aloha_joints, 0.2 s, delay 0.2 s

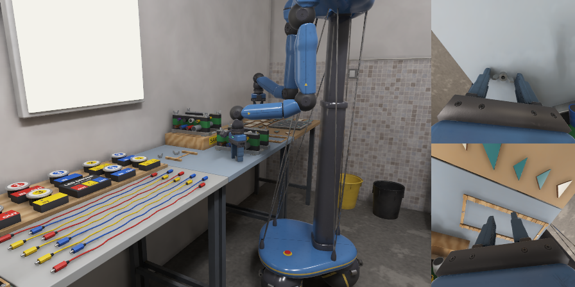R joints 50 -4 115 0 -111 -150, 286 -461 161, 0 0 -100, -98 -17 0, 34. L joints -3 -11 96 0 -85 -143, 357 203 18, 0 0 -100, 56 -83 0, 54. Torso joints 806. Base. Camera 197 1708 456, 17 -96 -23, -98 -17 -1
[-0.047, -0.200, 1.681, 0.000, -1.480, -2.498, 0.57, 0.872, -0.075, 2.012, 0.001, -1.935, -2.619, 0.37, 0.806, 0.000, 0.000, 0.000]

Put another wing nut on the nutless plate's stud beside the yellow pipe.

[-0.047, -0.200, 1.684, 0.000, -1.482, -2.498, 0.02, 0.873, -0.075, 2.012, 0.001, -1.935, -2.619, 0.37, 0.806, 0.000, 0.000, 0.000]
